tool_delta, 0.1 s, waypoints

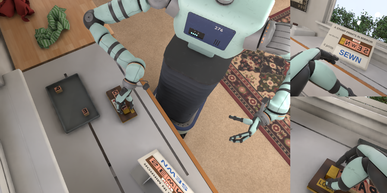R -54 850 332, 20 89 -42, -87 -4 -50, 22, tips 13 14 104, 13 61 105, 5 37 55. L 398 791 236, -92 36 14, 18 9 98, 81, tips 13 10 103, 18 -89 104, 3 -89 105. Base. Camera 1673, 4 90 43, 100 -4 0

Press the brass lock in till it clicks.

R507501492499500500492t500506500i500496500m500500507 L501500501500500500500 B500501501
